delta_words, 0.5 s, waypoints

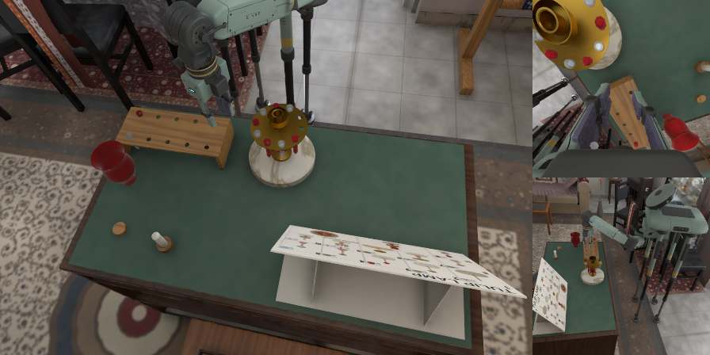R -173 678 545, 1 100 0, -63 0 -78, 36. Base. Camera 920, -8 88 48, 100 9 0

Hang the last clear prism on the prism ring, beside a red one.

R left 189 down 43 away 39 cw 17
